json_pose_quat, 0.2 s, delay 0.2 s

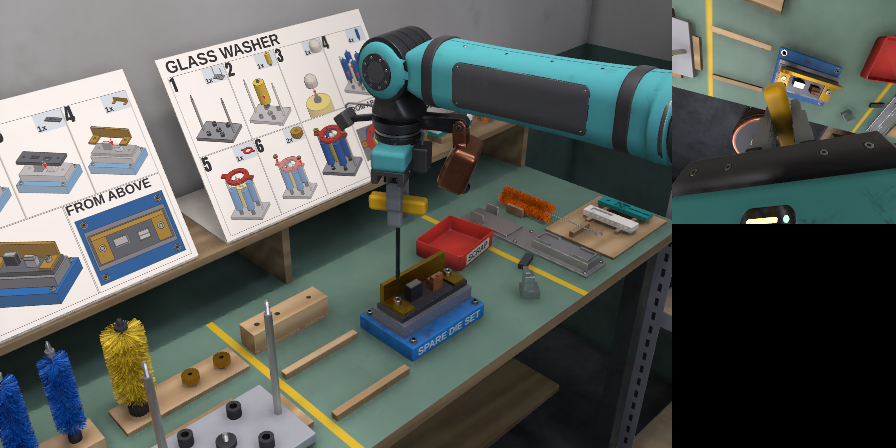R 700 80 227, 0 0 -100, 53 -85 0, 19. Camera 18 713 749, 69 -53 -50, -62 -78 -4
{"arm": {"position": [0.700, 0.080, 0.227], "rotation": [0.001, -0.961, -0.277, 0.000], "gripper": 0.019}}

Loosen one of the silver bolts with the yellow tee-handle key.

{"arm": {"position": [0.699, 0.081, 0.212], "rotation": [0.001, -0.961, -0.278, 0.001], "gripper": 0.000}}
